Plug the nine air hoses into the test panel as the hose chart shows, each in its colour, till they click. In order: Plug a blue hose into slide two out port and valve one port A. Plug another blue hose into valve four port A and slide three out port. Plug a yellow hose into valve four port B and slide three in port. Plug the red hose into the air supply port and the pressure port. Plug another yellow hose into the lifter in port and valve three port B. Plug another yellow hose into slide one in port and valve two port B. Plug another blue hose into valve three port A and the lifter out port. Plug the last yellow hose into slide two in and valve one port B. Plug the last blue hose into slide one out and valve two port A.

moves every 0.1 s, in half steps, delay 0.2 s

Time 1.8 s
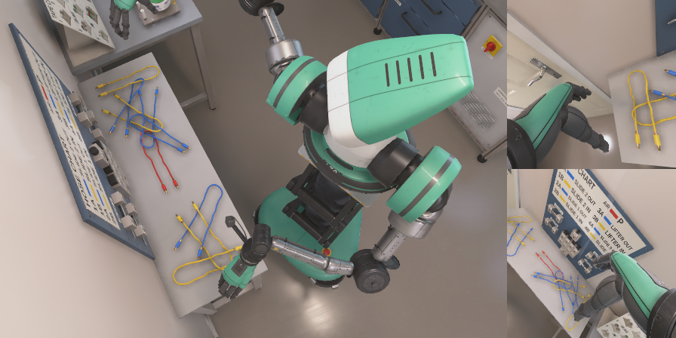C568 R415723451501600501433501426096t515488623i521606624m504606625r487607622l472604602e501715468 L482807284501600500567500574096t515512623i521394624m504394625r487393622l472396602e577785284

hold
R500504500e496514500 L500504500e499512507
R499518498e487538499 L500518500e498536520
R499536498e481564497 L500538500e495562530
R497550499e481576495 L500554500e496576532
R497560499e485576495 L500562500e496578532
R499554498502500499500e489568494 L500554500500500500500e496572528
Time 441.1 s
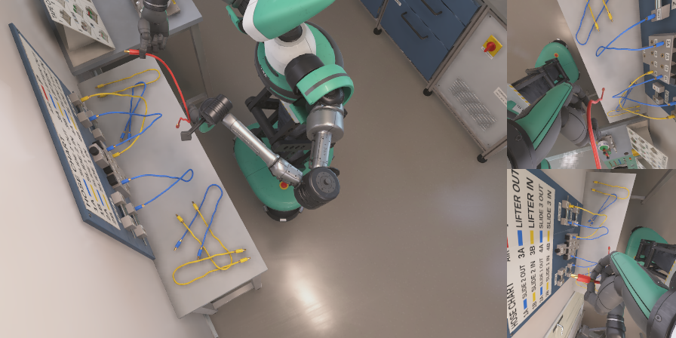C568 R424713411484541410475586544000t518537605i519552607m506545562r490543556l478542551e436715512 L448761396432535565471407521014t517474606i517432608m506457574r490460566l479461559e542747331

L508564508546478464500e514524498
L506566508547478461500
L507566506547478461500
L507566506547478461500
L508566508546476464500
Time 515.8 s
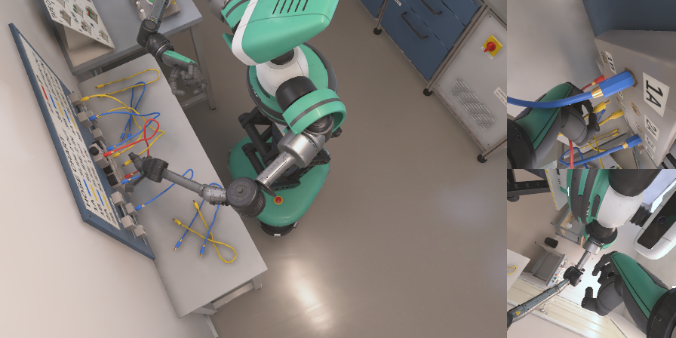C568 R449750406510530405599500510014t518527607i517567608m506543575r490540567l479539559e433751526 L385824388432519570493402520000t519464606i519448607m507455563r490457556l478458551e491763331

hold
hold
hold
hold
L493498499500502504500
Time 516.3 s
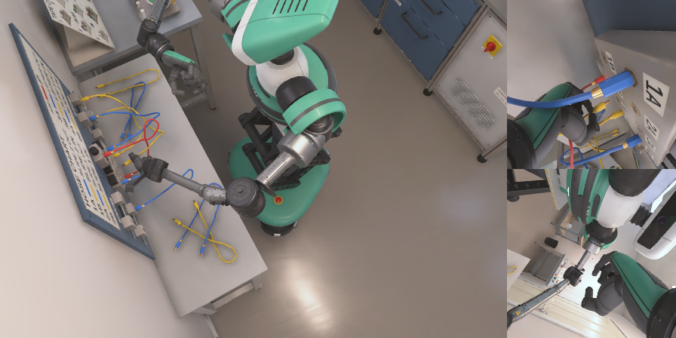C568 R449750406510530405599500510014t518527607i517567608m506543575r490540567l479539559e433751526 L385824388432519570493402520000t519464606i519448607m507455563r490457556l478458551e491763331

L488498496497504508500
L487500495495504509500
L490498496496504506500
L490498496498502505500
L489498494
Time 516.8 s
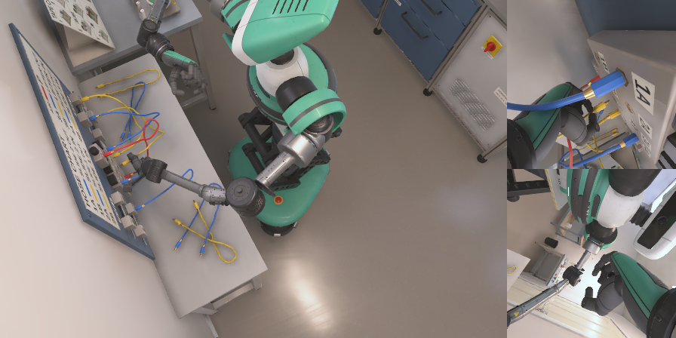C568 R449750406510530405599500510014t518527607i517567608m506543575r490540567l479539559e433751526 L383824388432518572498403522000t519464606i519448607m507455563r490457556l478458551e491764332

L488500492
L488500492
L490498491
L491498489
L487496484
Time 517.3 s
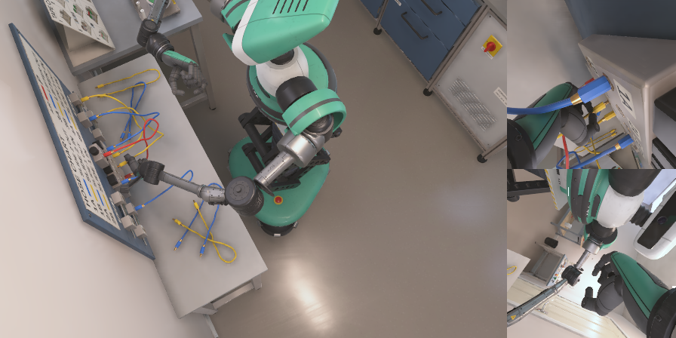C568 R449750406510530405599500510014t518527607i517567608m506543575r490540567l479539559e433751527 L381824386433517572500403523000t519464606i519448607m507455563r490457556l478458551e490765333

L480496482
L477496481
L474494478
L476494478
L480494482
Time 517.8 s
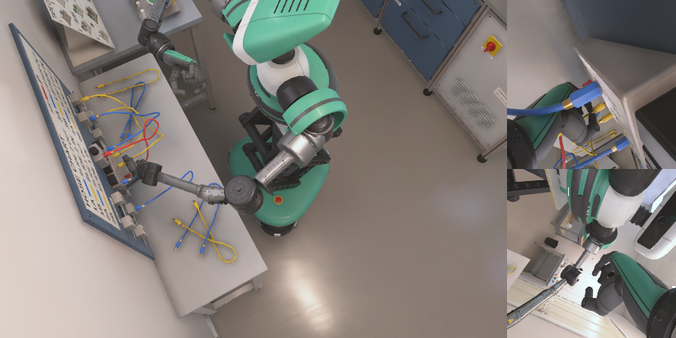C568 R450750406510530405599500510014t518527607i517567608m506543575r490540567l479539559e433751527 L380824385433517572499403523000t519464606i519448607m507455563r490457556l478458551e489767334

hold
hold
hold
hold
L488494487
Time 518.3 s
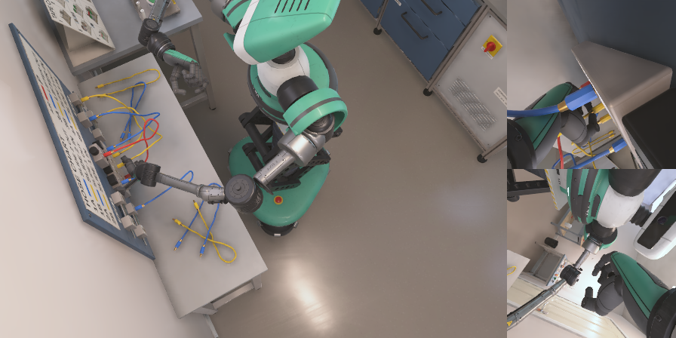C568 R450750406510530405599500510014t518527607i517567608m506543575r490540567l479539559e433751527 L379823385433517572499403523000t519464606i519448607m507455563r490457556l478458551e489767334

L497494493
L505494496
L510494498
L509494501
hold
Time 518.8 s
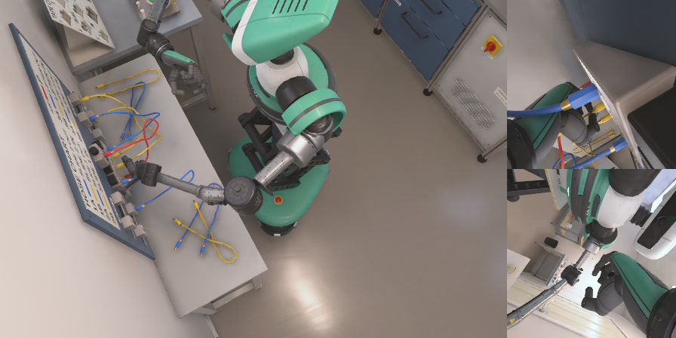C568 R449750405510530405599500510014t518527607i517567608m506543575r490540567l479539559e433751526 L380823385432517572499403523000t519464606i519448607m507455563r490457556l478458551e490765333

hold
hold
hold
R479516517505492511500t500505500i501495500 L502496499t501479487i504518487m500500501r500500501l500500501
R454536534512484523500 L500496500t500490495i502507494m500500502r500501502
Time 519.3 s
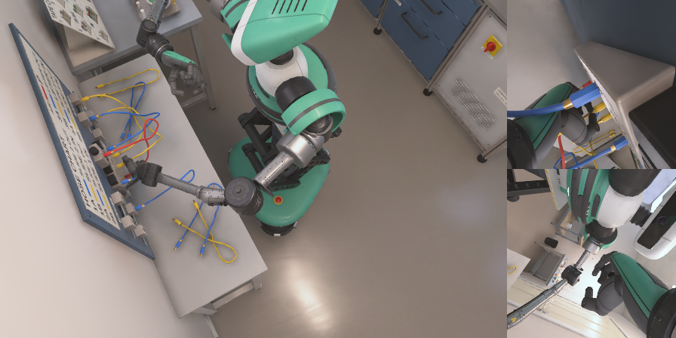C568 R449750405510530405599500510014t518527607i517567608m506543575r490540567l479539559e433751526 L380823385433517572500403523000t519464606i519448607m507455563r490457556l478458551e490765332

R426556552521474535500i500495500 Lt499501500i499493500m499501506r500502505l501502505
R414568559526470541500t500500499i500498499m500500499r500500499 L503496503t498507500i498488500m499500508r500502508l501503508
R406574565529468544500t500505497i501494497m500500497r500500497l500500499 L505498502t498508500i498488500r500502507
R404574566530468546500t500501500i500499500m500501500r500500499l500500501 L511498500m500500503
R405574567530466546500t500502499i500496499m500501500l501500500 L527494487t500502500i500498500m500500502r500500502
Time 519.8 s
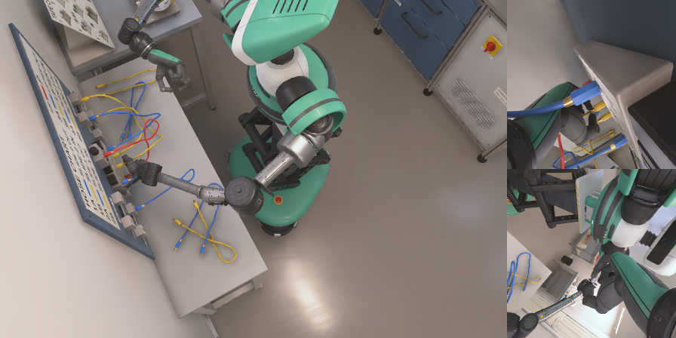C568 R429766420519551416590526536003t518533605i519559606m506543573r490540565l479539559e431751524 L380822385433517572500403523010t517470606i518435607m506455571r490460564l479461559e490765332

R405574567530466546500t500498501i499503501m500500502r500500501l500500501e484490476 L548490480
R405576567531468548500t500499501i500502501m500500501r500500501 L572492503i500502501m500500502r500500501e543468456
R404574566531468548500 L590496539t500503500i500498500
R405570567529466549500 L598492564m500501501
R405576569529466549500 L603502566m500501501
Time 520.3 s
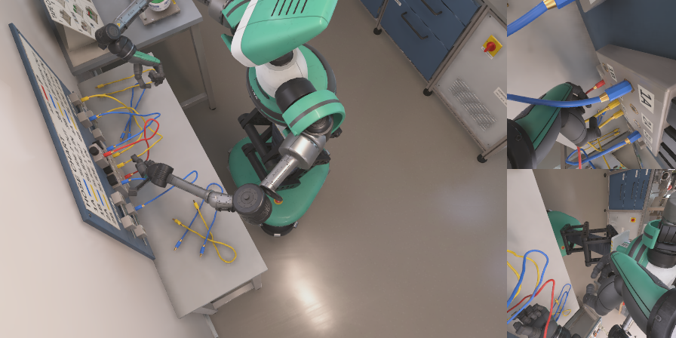C568 R408784436517573434564543564005t518533606i518561608m506544574r490540566l478539560e428750519 L393821386432517572500403523011t517472606i518435608m506456573r490460566l479461559e498759325

R403576570529468549500 L605500550497504499500
R403576568531468548500 L608498525493508499500e549484471
R403576568531468548500 L591488484478522498500e550458475
R405574567529468549500 L568474450465538499500
R403574570529468549500 L551466434456548499500
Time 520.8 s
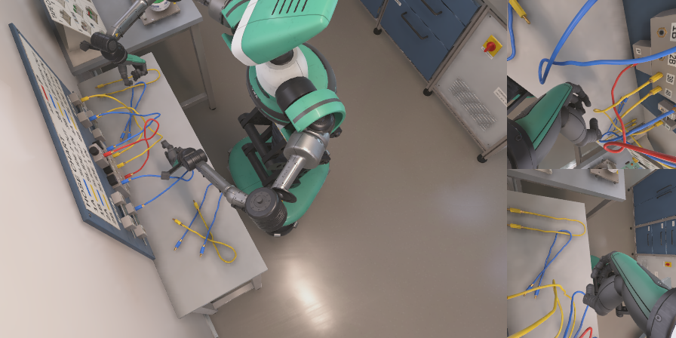C568 R383804454501590456524542587005t518533607i518562608m506544574r490540566l478539560e428752519 L419820395437522575501404529014t517474606i518432607m506457574r490460566l479461559e508751318

R403576570528466547500 L546466433454550499500
R403576568528466547500 L544464434453550502500
R403574568529468549500 L545464432454550504500
R408572566528470547500 L545464432453548506500
R415570561525470544500 L542466435456544509500e555478492
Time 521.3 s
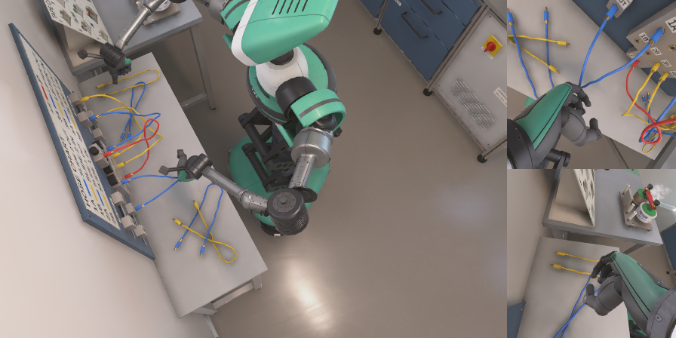C568 R356825474471593476481519596005t518533607i518562608m506544574r490540566l478539560e429757522 L434812377471555579524425561014t517474606i518432607m506457574r490460566l479461559e522740314

R428574547519476535500 L534472447464536508500e546480496
R444576532513482525500e491524484 L525478461474528506500
R464574513508490514500e484522472 L514488477484516502500
R479560502
R492538497
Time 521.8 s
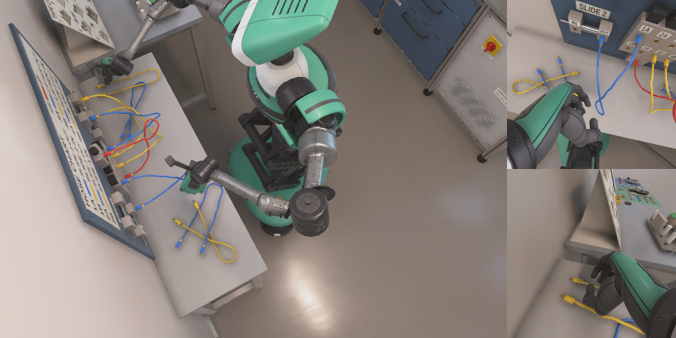C568 R341841483456588482463501593005t518533607i518562608m506544574r490540566l478539560e428763519 L441808367485571569543442569014t517474606i518432607m506457574r490460566l479461559e533736313

hold
hold
hold
R489520509
R478540515
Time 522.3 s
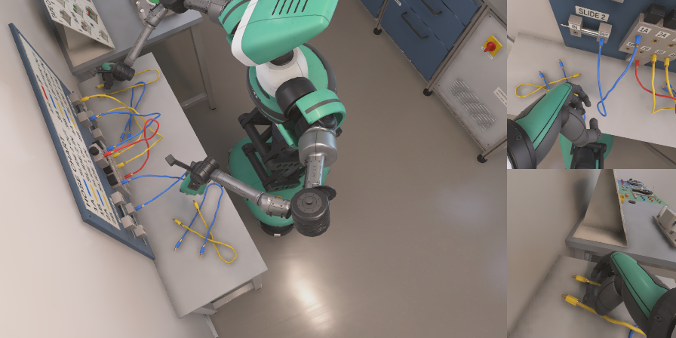C568 R340846482455587482463500593005t518533607i518562608m506544574r490540566l478539560e427765517 L441808366485572568543443569014t517474606i518432607m506457574r490460566l479461559e532736313

R482548514500498500500
R493540505
R501522502
hold
hold
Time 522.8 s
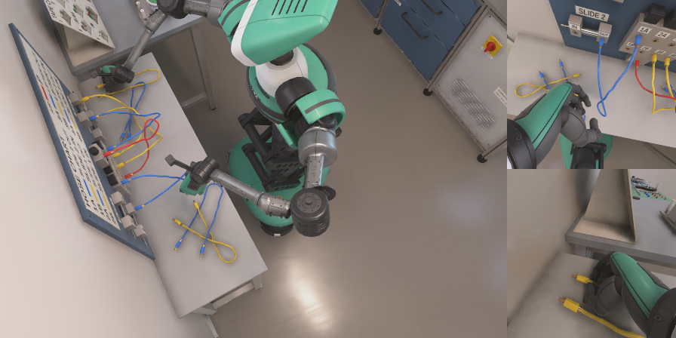C568 R337854485455587482462500593005t518533606i519561607m506544574r490540566l478539560e426768513 L441808366485571568543443569014t517474606i518432607m506457574r490460566l479461559e532736313

Ri499501501
Rt499499501
Rt499504501i500496501
hold
Rt499504500i500496500
Ri500495500
hold
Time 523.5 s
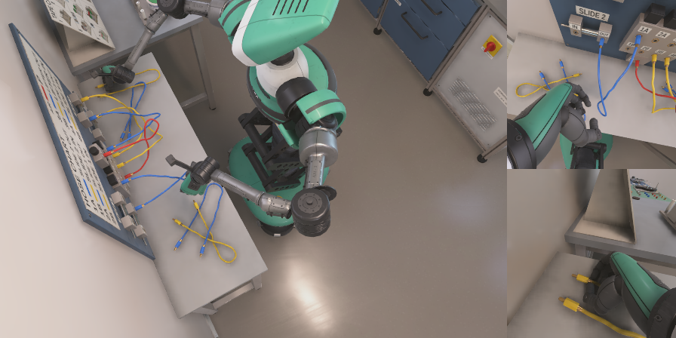C568 R337854484455587482462500593000t518536606i519558608m506544574r490540566l478539560e426768513 L441808366485571568543442569014t517474606i518432607m506457574r490460566l479461559e532736313

Rt499497500i500500501
Rt500507496i501492496m500500498r500500498l501500499
Rt501516490i503485490m500500497r500500497l501500497
Rt502521486i504481486m500500497
Rm500500497r500500497l501500497
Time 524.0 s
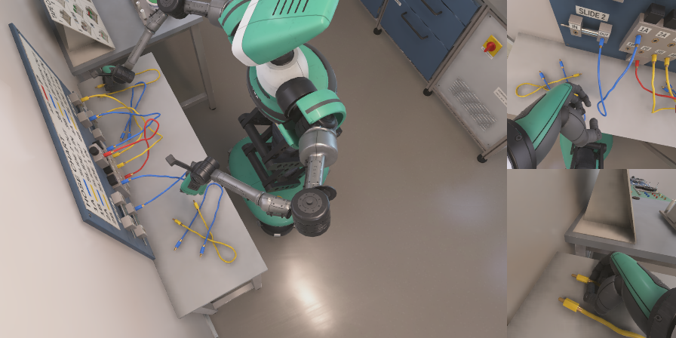C568 R337854485455587482462500593000t518537605i519555607m506544572r490540564l479539559e426768513 L441808366485571568543442569014t517474606i518432607m506457574r490460566l479461559e532736313

Rt502520487m500500497r500500497
Ri504482488m500500497l501500498
Rm500500497r500500497l500500498
Rt502520487i504481487m500500497l500500498
hold
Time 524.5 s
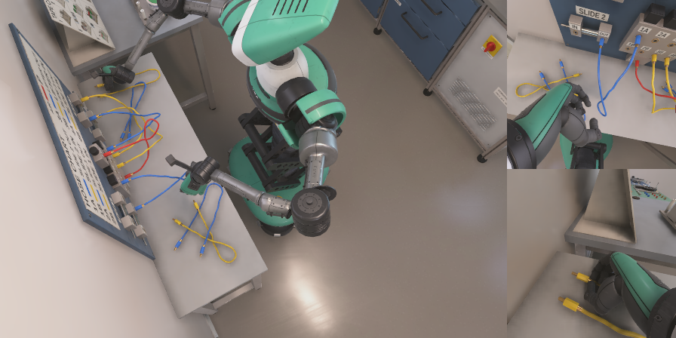C568 R337854485455587482462500593000t519538605i519554606m506544568r490540561l479539555e426768513 L441808366485571568543443569014t517474606i518432607m506457574r490460566l479461559e532736313

Rm500500497r500501498l500501498
hold
hold
R510468494498500501500m500501498r500501499l500501499 L498494512507492491500
R524434484496498502500 L498488522516482481500
R540424466494496502500 L497480534525472470500
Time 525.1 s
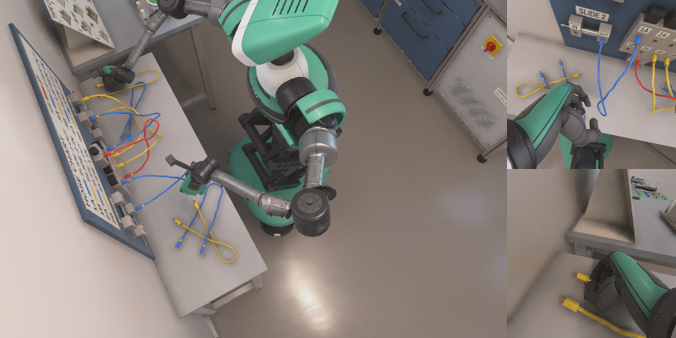C568 R338850484455587481462500593000t519538605i519554607m506544563r490541557l478541552e426768514 L441807368486570570538439569014t517474606i518432607m506457574r490460566l479461559e532736313

R558442452494494500500t502521486i504480486r499501499l500501499 L499478539529466466500
R570456443494494500500 L499476544530464464500
R573462442494494500500 L498476542532464463500
R574466439494494500500 L498476542532464461500
R574466439494492500500 L498474542532464461500
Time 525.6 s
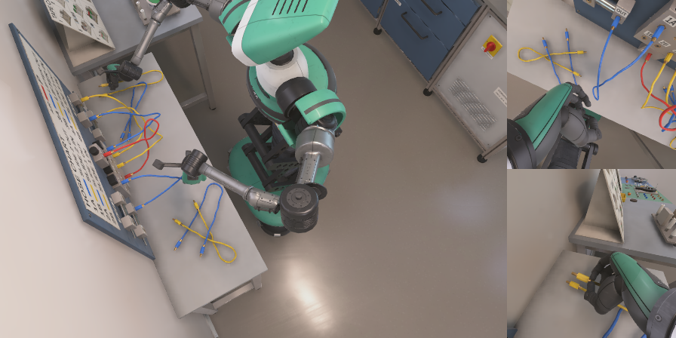C568 R352839473455586475458504591000t519538606i519554607m506545562r490542556l478542551e430762523 L440802377482557580502419558014t517474606i518432607m506457574r490460566l479461559e523734315

R574464439494492500500e502484504 L499474544532464463500
R573462442493494499500e502486504 L498476542532462463500
R571456442491492499500e502488504 L498476542532462463500
R569448446489490500500 L498476542532464463500e482500508
R562432451487488501500 L498476542532464463500e486506503
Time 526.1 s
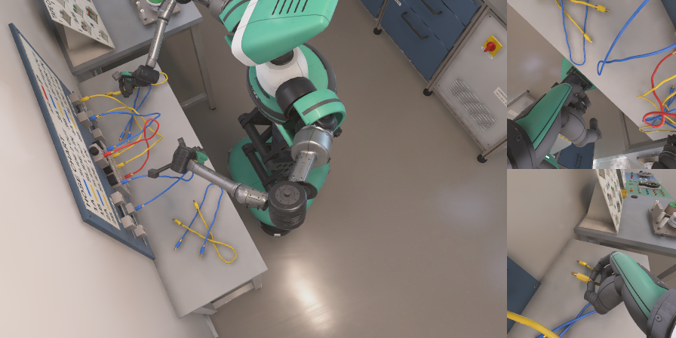C568 R372828456456584466452510587000t519538606i519554607m506545562r490542556l478542551e432760525 L439794389470540586455414524014t517474606i518432607m506457574r490460566l479461559e517734317

R553416456487488499500 L496472543532464463500e488506503
R546402464486486497500 L499476544532464461500
R540396471484486498500 L498478542532464463500
R531388476482484499500 L497476540532462463500
R528384480482484499500 L497476540532462463500
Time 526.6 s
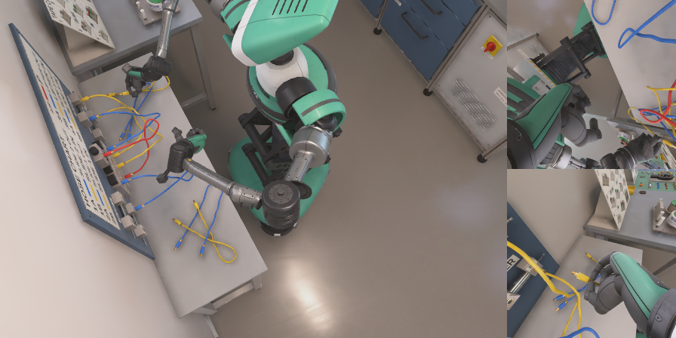C568 R383809447461579454444520581000t519538606i519554607m506545562r490542556l478542551e435755529 L438788399455530584429430488014t517474606i518432607m506457574r490460566l479461559e514736318

R525382481483484496500 L498474542532464463500
R523382482483484496500 L498474542532464463500
R523384482482484494500 L498476542532462463500
R523384482482484494500 L497476540530464464500
R523384482482484494500 L497476540531464466500e501508497
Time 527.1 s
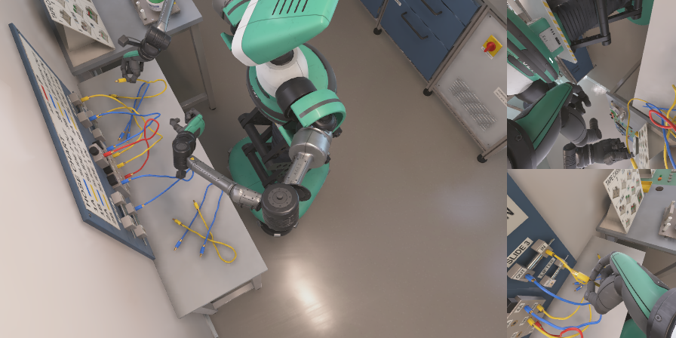C568 R389780441470572438435533569000t519538606i519554607m506545562r490542556l478542551e440751534 L436782409438526574423465447014t517474606i518432607m506457574r490460566l479461559e514740317

R523384482482484494500 L496478536529466466500
R525384481482486494500 L499484529523474473500
R525384483484486493500t502518489i504483489r500501499 L500488522517482482500
R523384482484486493500t501515491i503486491 L500494511510490492500
R523384482484486492500t500511494i502489494m500501499r500501499l500500499e488460477
